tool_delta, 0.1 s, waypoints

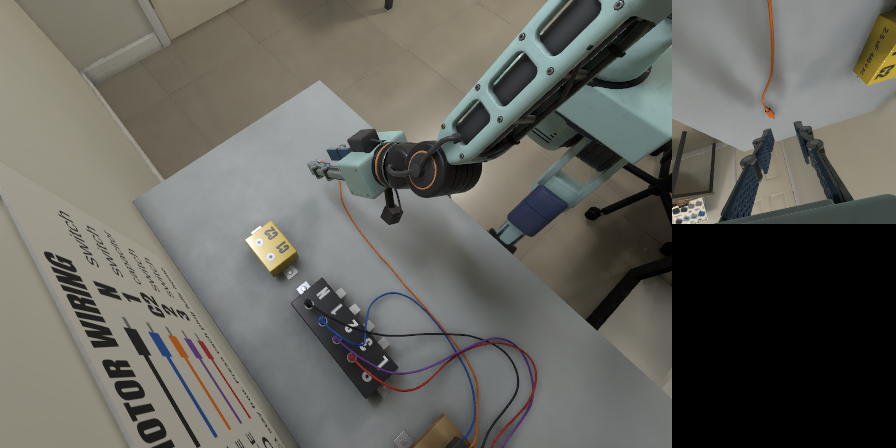R -27 545 356, -53 69 49, -73 -8 -67, 38. Camera 620, -2 92 39, 100 2 0

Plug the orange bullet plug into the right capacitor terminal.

R504486517499487491500
